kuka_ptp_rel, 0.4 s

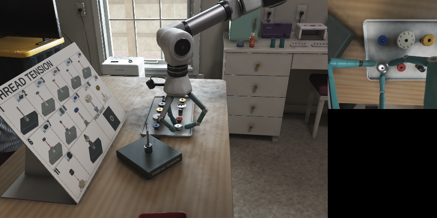R joints 70 44 -93 82 -103 71 -31, 535 -210 -10, 0 0 -100, -31 -95 0, 39, tips 0 -26 167, 22 13 168, -23 12 167. Torso joints 470. Base. Camera 300 582 494, 30 -84 -45, -95 -32 -3

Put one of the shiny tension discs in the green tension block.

GRIP(30.3)
SET_thumb({thumb_x 0.0, thumb_y 4.9, thumb_z 0.2})
SET_index({index_x -4.2, index_y -3.2, index_z -0.1})
SET_middle({middle_x 3.6, middle_y -1.7, middle_z 1.1})
